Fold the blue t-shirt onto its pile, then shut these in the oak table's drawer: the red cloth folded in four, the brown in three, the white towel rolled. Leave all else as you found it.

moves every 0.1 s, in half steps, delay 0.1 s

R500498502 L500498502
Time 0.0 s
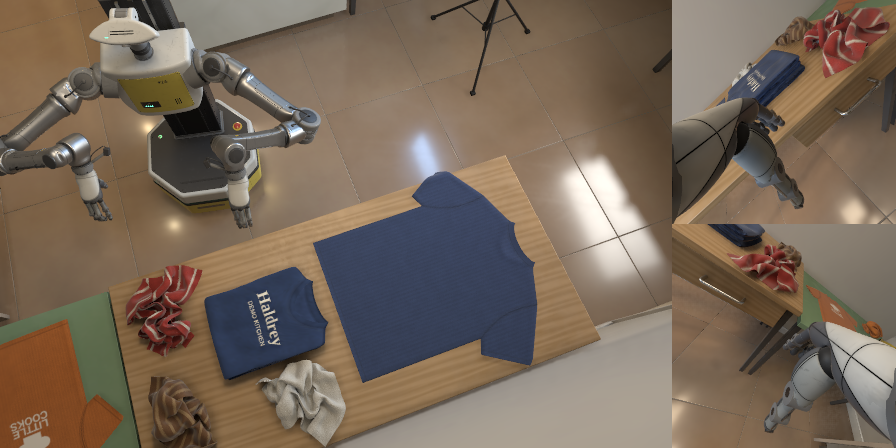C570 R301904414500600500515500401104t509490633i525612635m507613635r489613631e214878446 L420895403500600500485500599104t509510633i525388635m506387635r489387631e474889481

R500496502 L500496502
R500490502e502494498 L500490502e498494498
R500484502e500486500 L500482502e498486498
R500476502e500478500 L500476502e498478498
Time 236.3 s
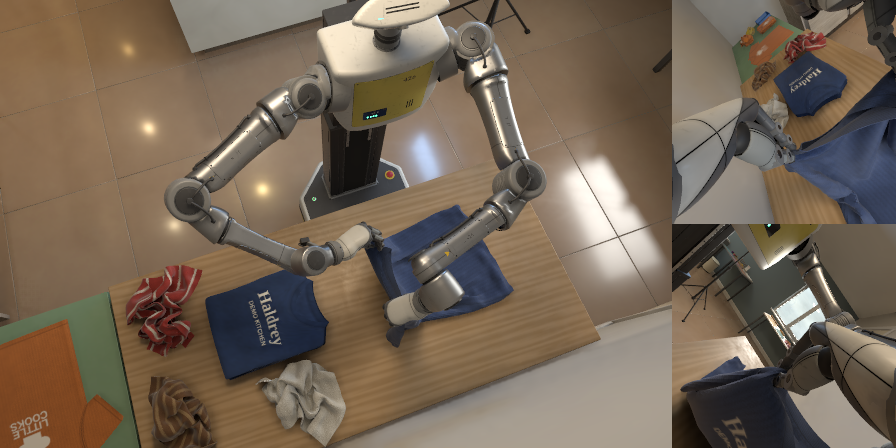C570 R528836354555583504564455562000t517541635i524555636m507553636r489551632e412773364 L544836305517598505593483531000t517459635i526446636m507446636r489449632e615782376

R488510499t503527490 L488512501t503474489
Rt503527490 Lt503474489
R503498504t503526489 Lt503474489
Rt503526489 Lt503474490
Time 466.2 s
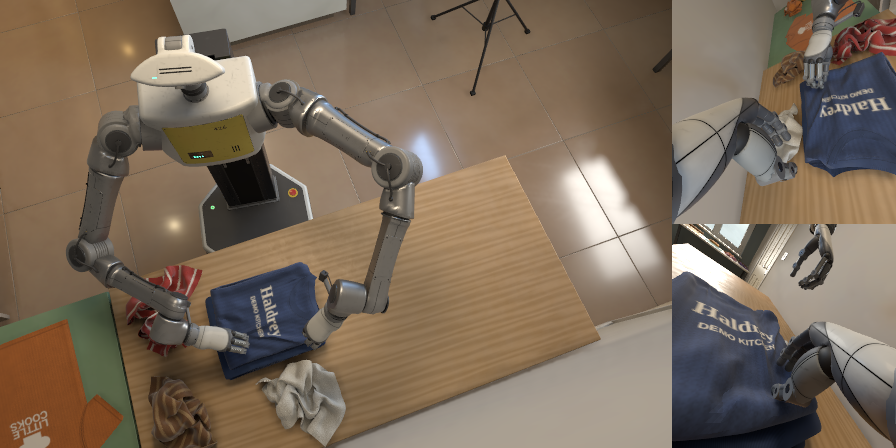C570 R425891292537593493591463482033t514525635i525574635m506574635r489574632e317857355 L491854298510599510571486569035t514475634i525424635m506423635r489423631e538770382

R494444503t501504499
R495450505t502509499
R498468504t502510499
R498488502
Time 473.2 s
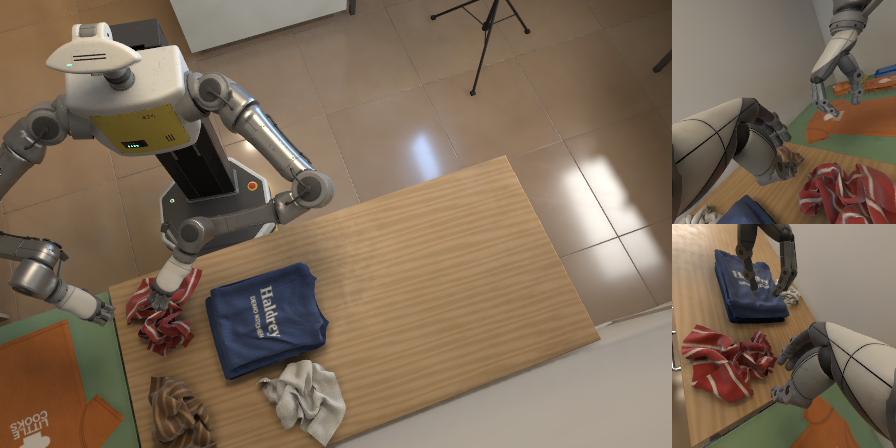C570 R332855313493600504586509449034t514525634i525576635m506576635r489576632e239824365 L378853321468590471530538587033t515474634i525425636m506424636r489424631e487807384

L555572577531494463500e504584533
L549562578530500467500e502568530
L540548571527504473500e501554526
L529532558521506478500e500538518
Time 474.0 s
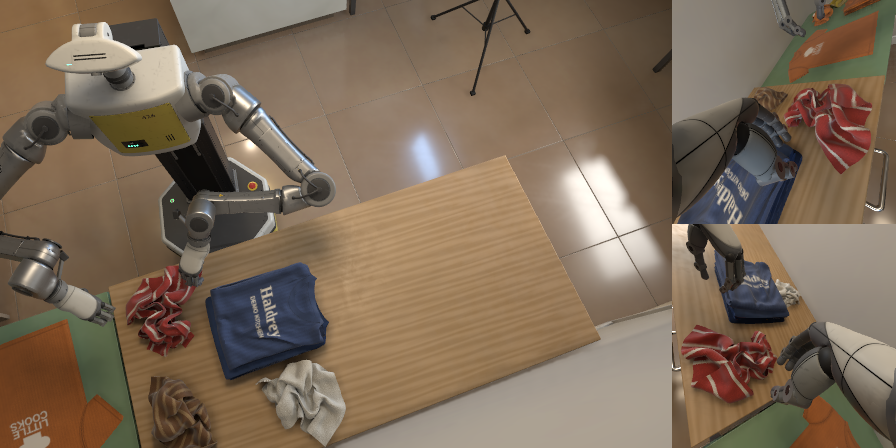C570 R332855313493600504586509449034t514525634i525576635m506576635r489576632e239824365 L394871344499600500536500593033t515474634i525425636m506424636r489424631e489832395

R506512519494488499500t500501500r500499500 L500504504i500501500m500501500
R510524535488476499500i500499500m500499500 L498510504t500497501i500503500m500503500r500503500
R509528541486474498500 L496514503500498498500t500496499i500503499m500502499
R509530539486474498500 L498514504t500500501i500501500m500502500r500501500
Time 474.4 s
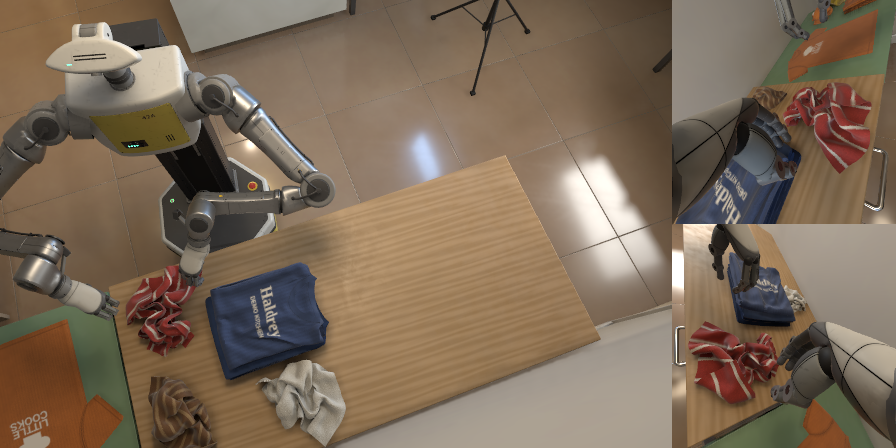C570 R333859317493600498591505459033t515526634i525575635m506575635r489576632e238826367 L394873345500600500536500593030t515473634i525426636m506426636r489425631e488833395

R510530537488472499500 L498514504t500499500i500501500m500501500r500501500
R510530537488472499500 L498514504t500493499i499504500m500503500
R509530539488472499500 L498512504t500499500i500501500m500501500
R509530539488474499500 L498512504500498500500i500499500
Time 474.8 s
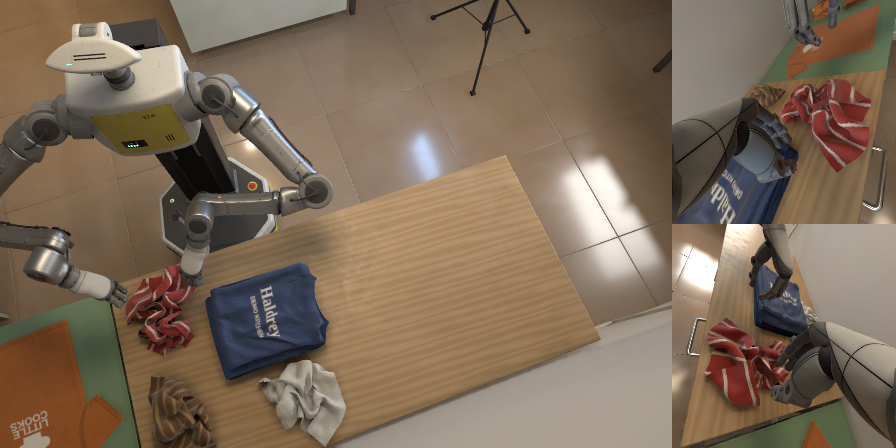C570 R336866325496599487598501478032t515526634i525575635m506575635r489576632e235830372 L393876345501600500535499594023t515469634i524430635m506428635r489427631e487835395

R509530539486474498500 L496512503m500499500
R510530537486472498500 L498512504
R509530539488472501500 L498514504
R510530537488474501500 L498514504500498500500
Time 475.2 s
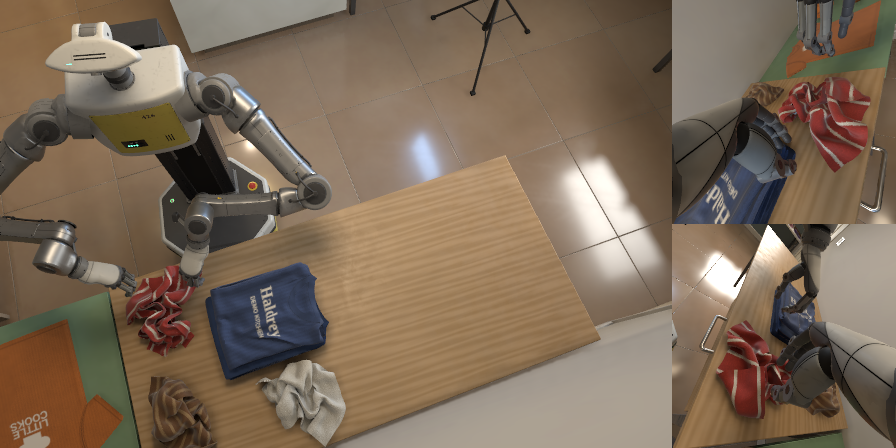C570 R338873332501597476600499499032t515526634i525575635m506575635r489576632e233834376 L392879345501600500534499594027t515471634i525427635m506427635r489427631e486838395

R510532537488474499500 L498514504
R508530537486472498500 L498512504
R507530539486472498500 L497512506
R508528535488474499500 L497510506498498500500
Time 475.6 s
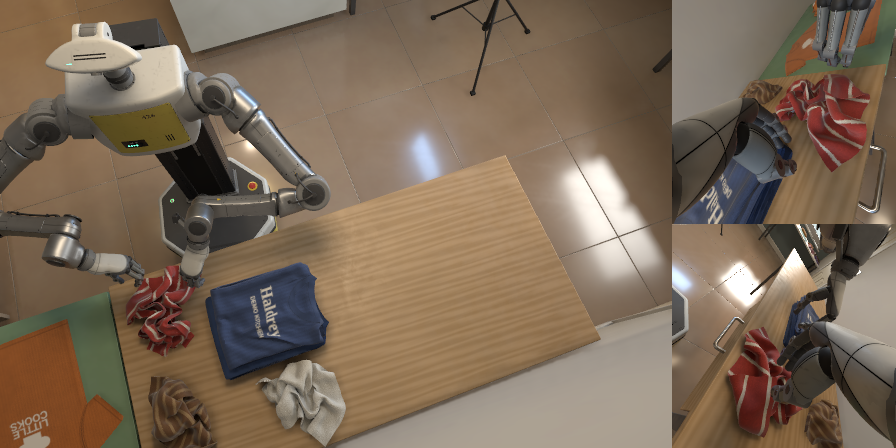C570 R340880340507594467598499520032t515526634i525575635m506575635r489576632e232837381 L392883346501600501533499594028t515471634i525427635m506427635r489427631e485840396

R505518523494484499500 L498506504
hold
hold
hold
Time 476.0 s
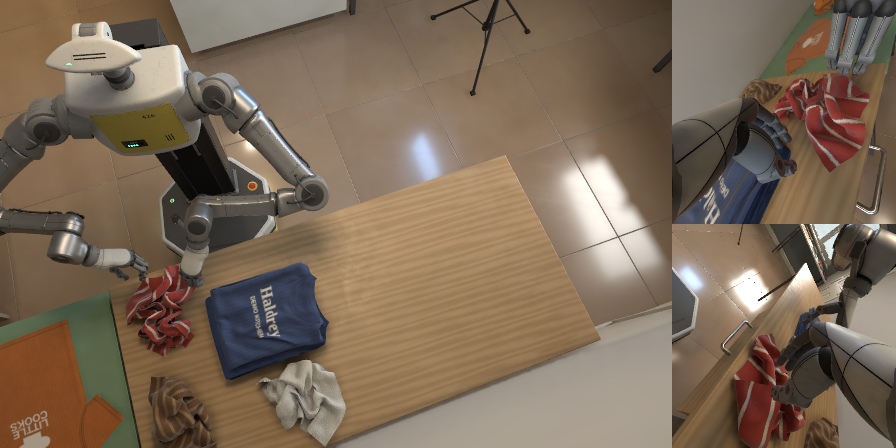C570 R341883344511593464596500529032t515526634i525575635m506575635r489576632e231838383 L391884346501600500532500595028t515471634i525427635m506427635r489427631e484842397

hold
L502498502
hold
L504500500
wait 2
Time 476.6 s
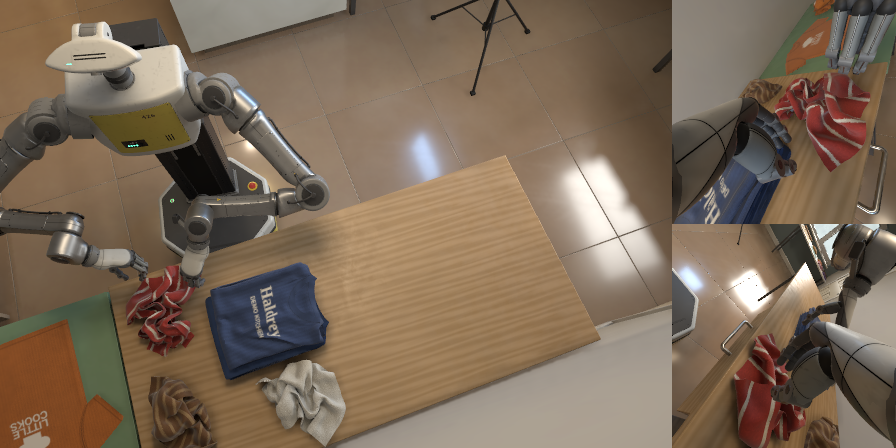C570 R341883343511593464596500529032t515526634i525575635m506575635r489576632e231838383 L392884346501600500532500595028t515471634i525427635m506427635r489427631e484842397

hold
R508514503495498509500t500503499r500499500 L487520507500498500500
R514530502490494517500t501507499i500497500m500499500 L475544511500494500500
R518536500488494519500t500502500i499500500m501500500 L471552511500492500500
R518536500487494521500t500504500i500498500m500499500 L473552511500492500500e468542502
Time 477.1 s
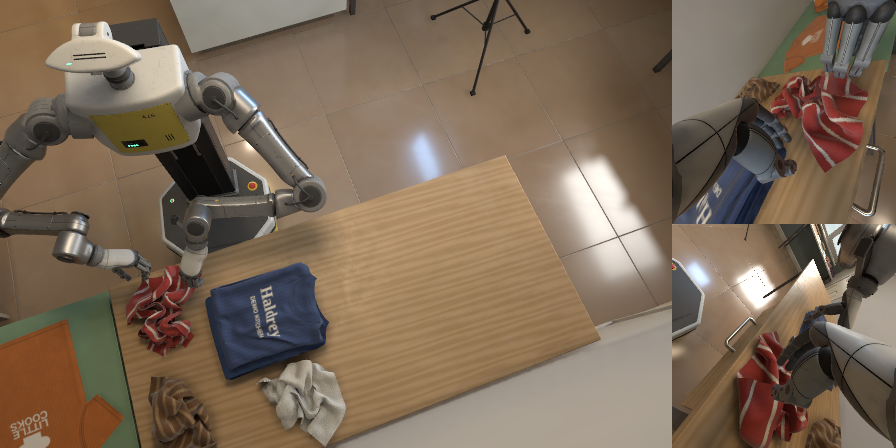C570 R342887343506592461595507531029t515529634i525574635m506575635r489575632e234841381 L389889347501600500531499595028t515471634i525427635m506427635r489427631e481846397

R518536502487492521500t499497500i500501500 L472550513500492500500e469538504
R516536500488494519500 L473548511498492500500e469538506
R511538495493496511500 L481540508
R507540491 L491532507
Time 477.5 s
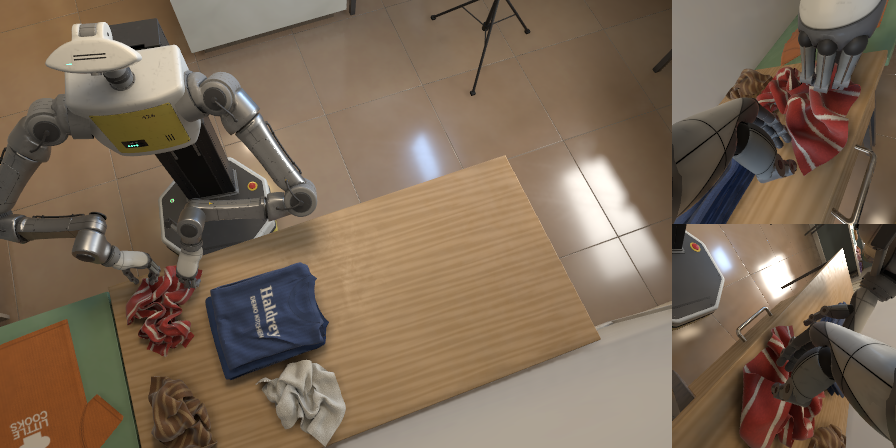C570 R345895342495588453591524534028t515529634i525574635m506574635r489575632e243849377 L383900348501600500524499597028t515471634i525427635m506427635r489427631e474855398

R505540489 L496526503500500502500
R505536489i500499500 L496526503
R505526489 L498520504
R503514488 L500514502
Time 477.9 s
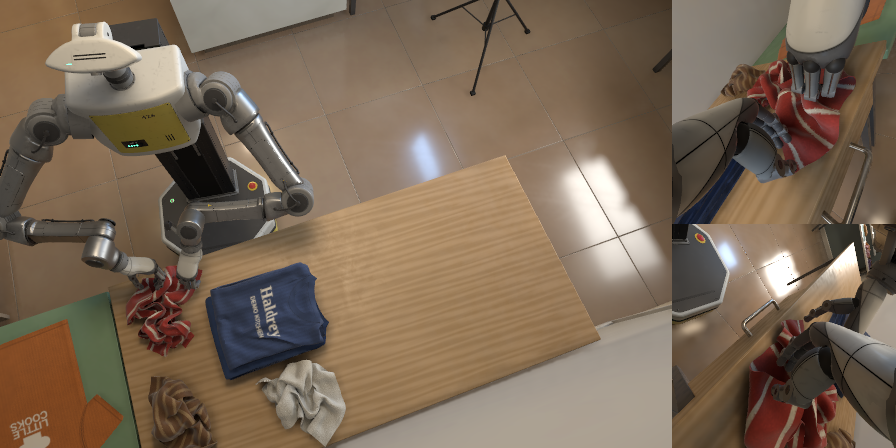C570 R346904340494588452590526535030t515528634i525574635m506574635r489575632e245853378 L381907349501600500524499597028t515471634i525427635m506427635r489427631e472859400

R503510490 L500514502
R503508490i500499500m500499500r500498500 L500512502t500497500i500501500m500502500r500501500
R501504494t501504500i500496500m500495500r500494500 Lt501494500i500505500m500505500r500505500
R498500498i500496500 L502502500
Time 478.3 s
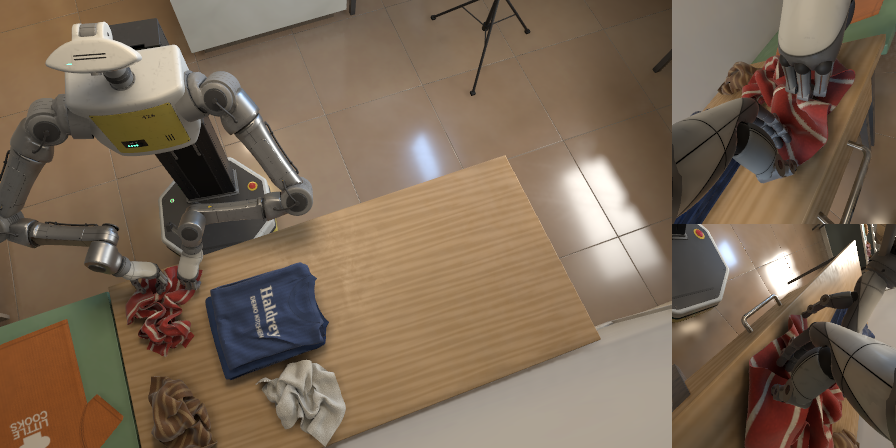C570 R347907337494588452590526535029t515528634i525573635m506573635r489574632e247854377 L381910349500600500524500597026t515470634i525428635m506428635r489427631e471861402

R496498500i500495500m500495500r500494500 Lt501495500i500505500m500505500r500505500
R496496500t500503500i500495500m500495500r500494500 L500504498t501495500i500505500m500505500r500505500
Ri500495500m500495500r500494500 Lt501495500i500505500m500505500r500505500
R496498500t500503500i500495500m500495500r500494500 L502504498t501496500i500505500m500505500r500505500
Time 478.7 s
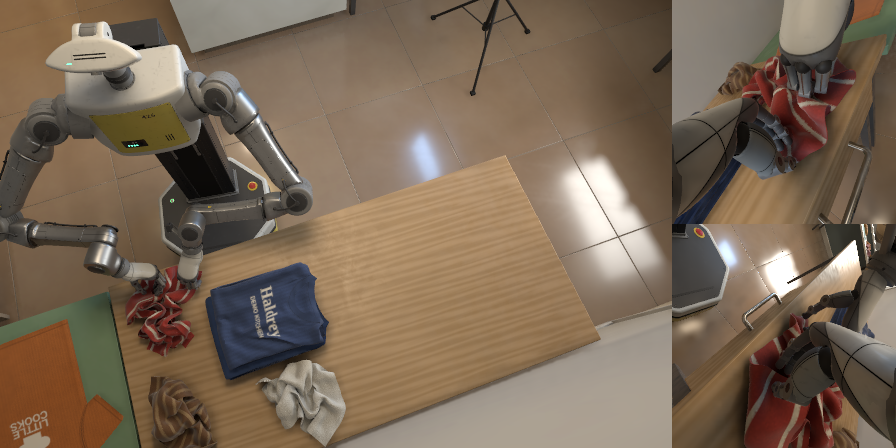C570 R346907336494588452590525535019t516532634i525568635m506568635r489567632e246853377 L380910348500600500524500597017t516467635i525433635m506433635r489433631e471861401

Rt500503500i500495500m500495500r500494500 L502504498t500500499i500505500m500505500r500505500
R496498500t500503500i500495500m500495500r500494500 Li500505500m500506500r500505500
R496498500t500503500i500495500m500495500r500494500 L502504500i500506500m500506500r500505500
R496498500t501503501i500495500m500495500r500494499 L502504500i500506500m500506500r500505500
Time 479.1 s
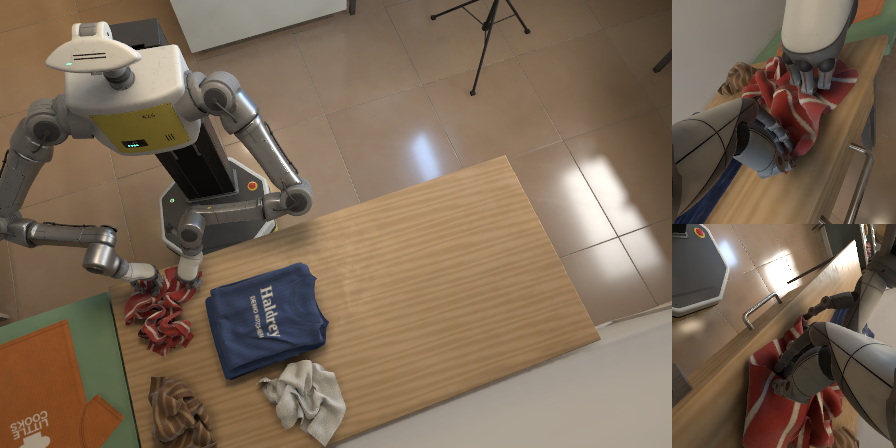C570 R345907336494588452590525535010t516535634i525561636m506561635r489559632e245853377 L380910348500600500524500597010t516465634i525439636m506439636r489439631e471861401

Rt501504501i500495500m500495500r500494499 L500504500i500506499m500506499r500505500
R498498500t501504500i500494500m500495500 L500504500i500506499m500506500r500505500
Rt501506500i500494499m500495500 Lt500497499i500502499m500501499r500505500
Rt501506500m500496500 Lt501488497i498505498m500502499
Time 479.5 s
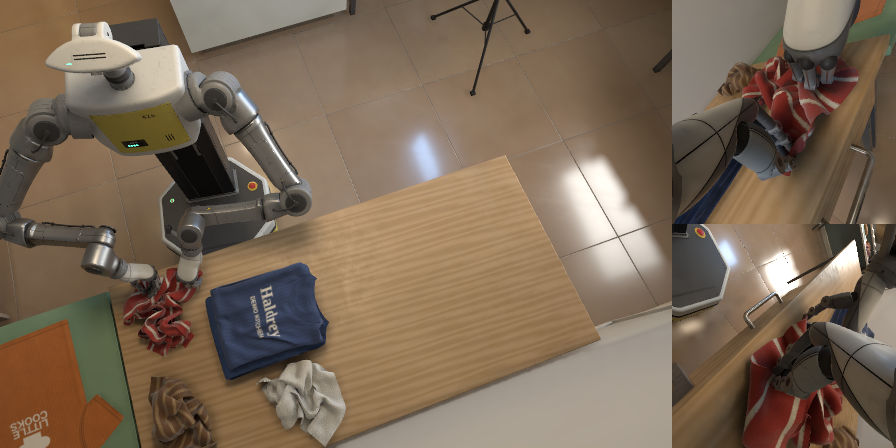C570 R344907335494588452590525535000t517539635i525556636m506555635r489552631e245852377 L380910347500600500524500597004t516466634i525446635m507446635r489446631e471861401

R500498502 Lt502480494i497510496m500504497
Rt501507500 Lt502478493i498509496m499505498
Rt501508499 Lt502479493
Rt501512496i498493497m500496498 Lt502479493m499505498
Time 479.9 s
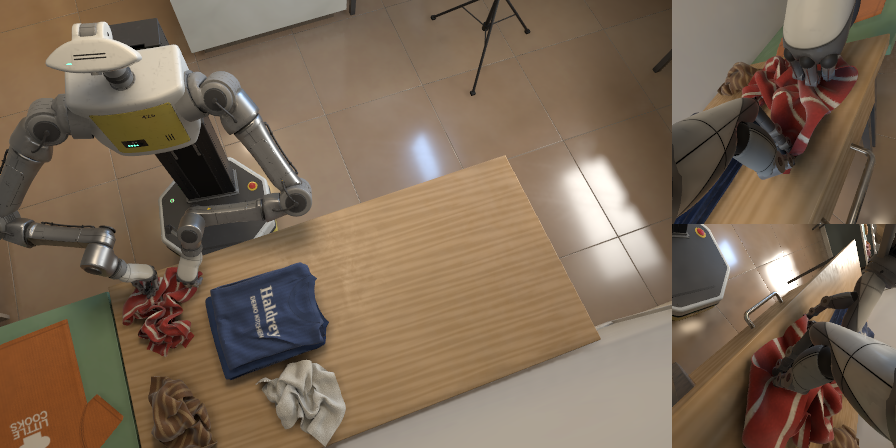C570 R344907335494588452590525535000t517542636i526553635m506552636r489552631e245852377 L380911347500600500524500597000t516463634i524449635m507447634r489449631e471861401

Rt502520492i497490496m500494497 Lt502478493i497510496m500505498
Rt503525489i496486494m499492496 Lt502478493m500505498
Rt503524490 Lt502478492m500505498
R502498500t503523490 Lt502479492
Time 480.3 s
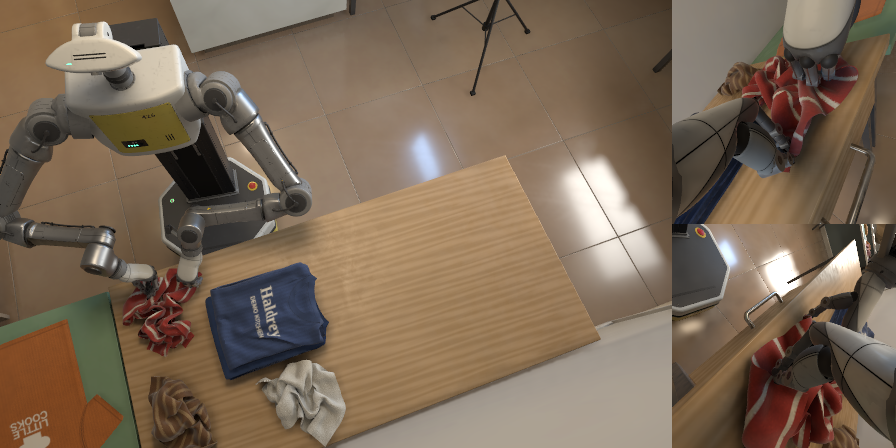C570 R344907335494588452590525535000t518546635i527552635m507552636r489552631e245852377 L380911347500600500524500597000t517461634i526449635m506450634r489449631e471861401

Rt502522490i493490495 Lt502479492i495512495m500505498
Rt502522491 Lt502479492
Rt502521491i493489495 Lt502479492
Rt502521491i496485494 Lt502479492
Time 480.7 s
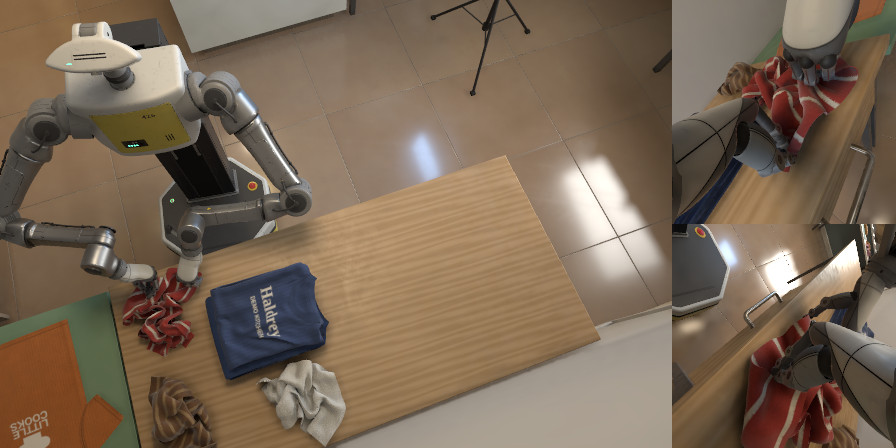C570 R344907335494588452590525535000t518548634i526555636m506550635r489552631e245852377 L380911347500600500524500597000t517461634i523448635m506451634r489449631e471861401

Rt502521491i497483493 Lt502479492
Rt502521491 Lt502479492
Rt502521491i493487494 Lt502479492
R500494502t502520491i493489495 L504496502t502479492
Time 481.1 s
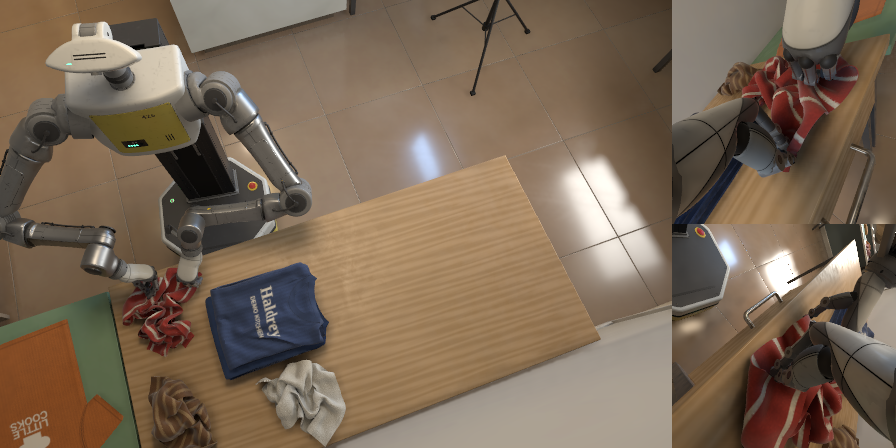C570 R344907335494588452590525535000t518549634i529552635m506550635r489552631e245852377 L380911347500600500524500597000t517461634i523448635m506451634r489449631e471861401

R496478502t502520491i493487494 L504480502t502479492
R494464503t502520491 L506464503t502479492e508480485
R491460505t502520491 L506456503t502479492
R490460501502504500500t502520491 L505456505t502479492
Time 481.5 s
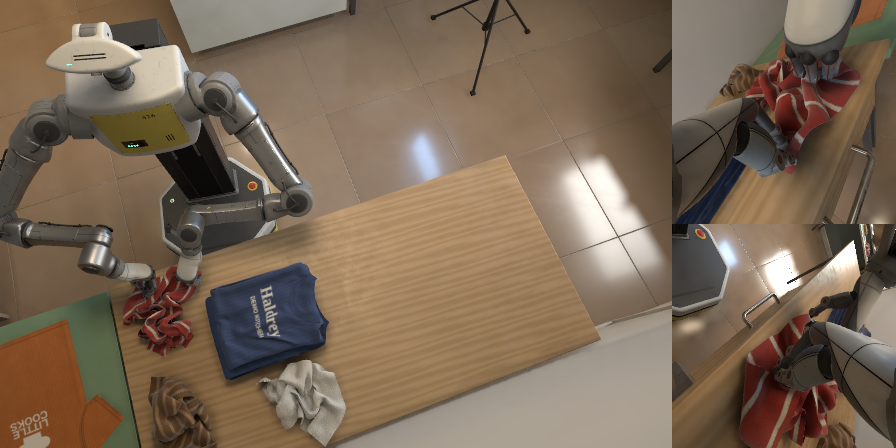C570 R343903335494588452590525535000t518549634i524556636m506549635r489552631e243850376 L381907347500600500524500597000t517461634i523447635m506452633r489449631e472859399

R488466497504514497500t502520491i498482493 L508462503500498500500t502479492
R487474494509522495500t502520491 L510470501500494500500t502479492
R485476492511526493500t502520491 L510472503500494500500t502479492
R485474492511526493500t499497501i496503501m501506501r500504500 L512472503500494498500t502479492
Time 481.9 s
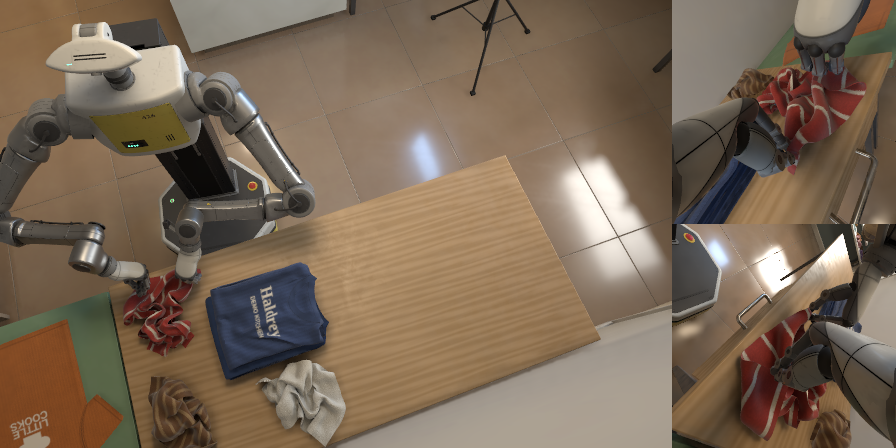C570 R341896335491589456594522527000t518550634i529552635m506549635r489552631e241846376 L382899348500600500522500598000t517461634i523447635m506452633r489449631e473856398

R485476494509526493500t499496501e493500509 L512474503500494498500t502479492
R483476494511526493500i497503501e493500511 L512474503500494500500t502479492
R483476494511526493500 L509472505500494500500t502479492
R485474492509526495500t500498500 L510472503500494500500t502479492
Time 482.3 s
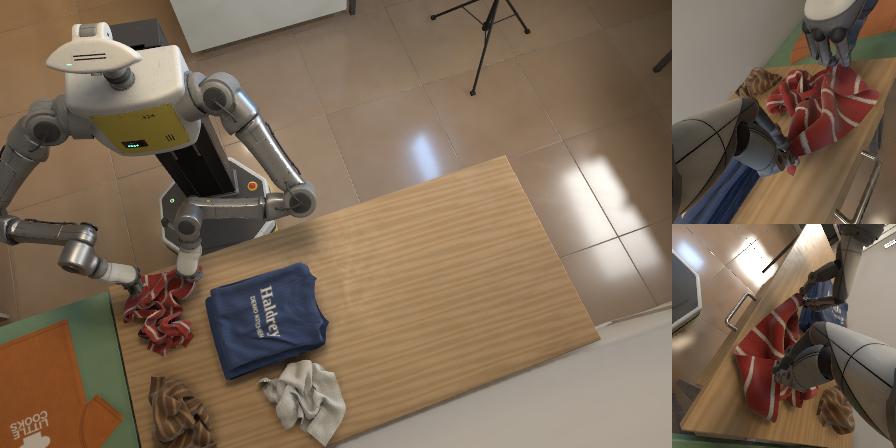C570 R337891333489593466598515509000t518548634i526557636m506552635r489555631e238845378 L385893348500600500518500598000t517461634i523447635m506452633r489449631e474854397

R485476492509524495500 L510472503500494500500t502479492
R483476492511524493500m500502501 L512472503500494500500t502478492e505484489
R483476494511526493500t500499500i499498499 L512472503500494500500t502478492
R487478494509522495500t500500499 L510476503500494500500t502479492
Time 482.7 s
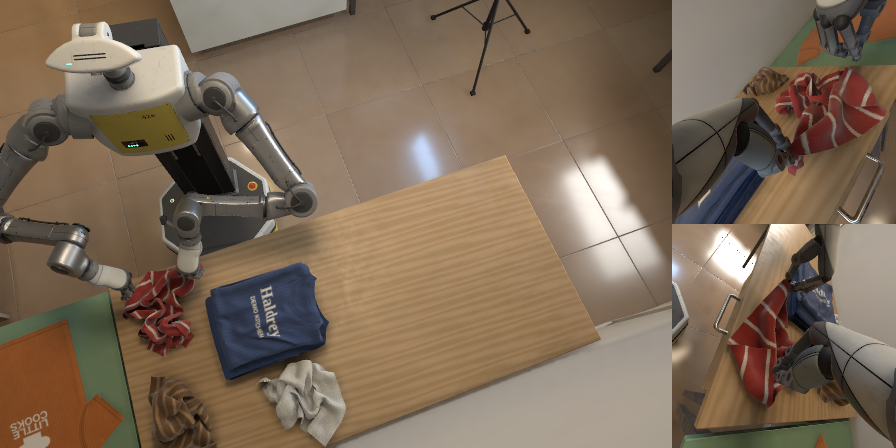C570 R333886331488596476599511491000t518547634i526557637m506553635r489556631e236843380 L387887348500600500513500599000t517461634i523447635m506452633r489449631e475852396

R492486497504512497500 L506486503t502479492
Rt500502499i499497499m500502500 Lt502478492
Lt502478492
Lt502478492
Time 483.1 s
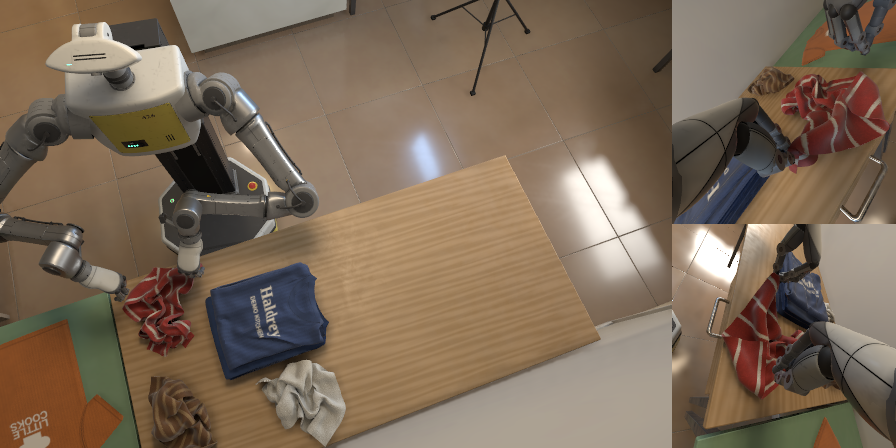C570 R331883330488598482598508481000t518547633i526557636m506553635r489556631e234842381 L388884348500600500510500599000t517461634i523447635m506452633r489449631e476850395

Rt500501500m500501501 Lt502478492
Lt502478492
Lt502478492
Rt500501499i500497499 Lt502478492
Lt502478492
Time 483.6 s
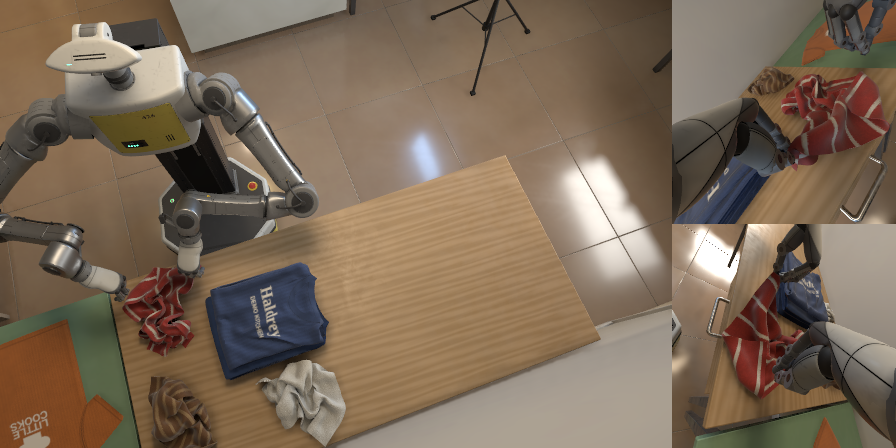C570 R331883330488598481598508481000t518548633i526557636m506553635r489556631e234842381 L388884348500600500510500599000t517461634i522447635m506452633r489449631e476850395

Ri500498499 Lt502478492
Ri499498499 Lt502478492
Lt502478492
Lt502478492
Lt502478492
Lt502478492
Lt502478492
Rt500500499 Lt502478492
Lt502478492
Lt502478492
Rt500501500 Lt502478492
Lt502478492
Lt502478492
Lt502478492
Lt502478492
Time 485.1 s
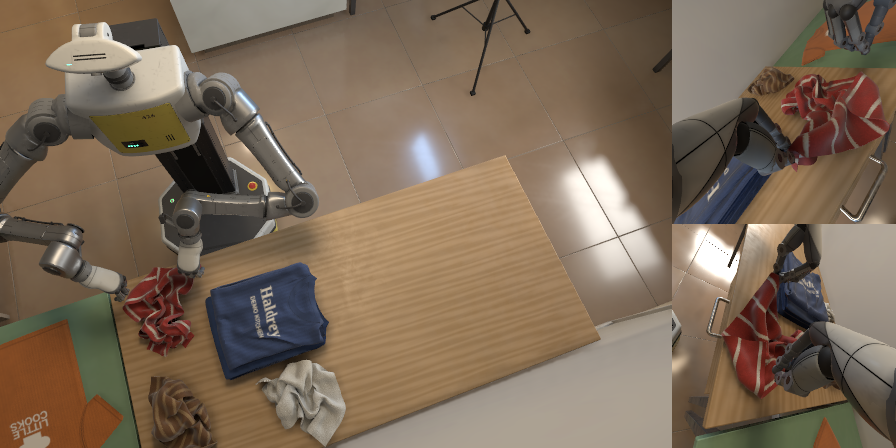C570 R331883330488598481598508481000t518547632i527557636m506553635r489556631e234842381 L388884348500600500510500599000t517460634i523446635m506452633r489449631e476850395

Lt502478492
Lt502478492
Lt502478492
Lt502478492
Lt502478492
Lt502478492
Lt502478492
Lt502478492
Lt502479492
Ri500499500 Lt502479492
Lt502479492
Lt502479492
Ri499498499 Lt502479492
Lt502479492
Lt502479492
Lt502479492
Lt502479492
Lt502479492
Lt502479492
Lt502479492
Lt502479492
Lt502479492
Lt502478492
Lt502478492
Lt502478492
Lt502478492
Lt502478492
Lt502478492
Lt502478492
Lt502478492
Lt502478492
Lt502478492
Rt500501500 Lt502478492
Lt502478492
R498496502500502498500t500499500i500499500m500502500r500502501 L500486500t502478492
